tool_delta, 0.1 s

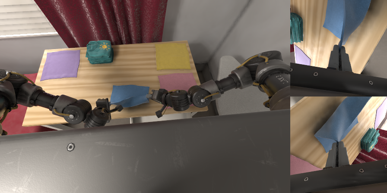R 22 647 285, -60 69 39, -74 -67 6, 2. L -202 658 244, -6 78 63, 8 63 -77, 3. Base. Camera 1616, 0 91 40, 100 0 0

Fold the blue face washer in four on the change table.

R496501503502501500502 L501495505496500500499 B500500500
